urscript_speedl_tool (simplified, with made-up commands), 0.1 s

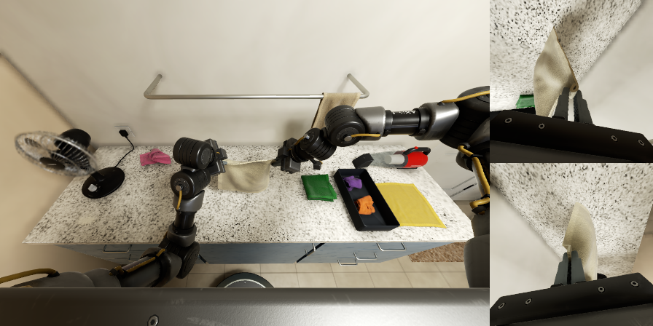R 120 492 414, -41 83 37, -17 33 -93, 3. L -83 467 404, 23 79 56, -31 -49 82, 11. Base. Head 0 50. Camera 1041, 0 77 64, 100 0 0

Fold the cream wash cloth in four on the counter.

right: speedl(in_tool([-0.009, 0.076, -0.065, -0.08, 0.23, -0.12]), a=5)
right: rq_move(254)
left: speedl(in_tool([0.018, -0.074, -0.028, 0.07, 0.05, 0.36]), a=5)
left: rq_move(239)
set_base([0.000, 0.000, 0.00])
set_head([0.00, 0.00])
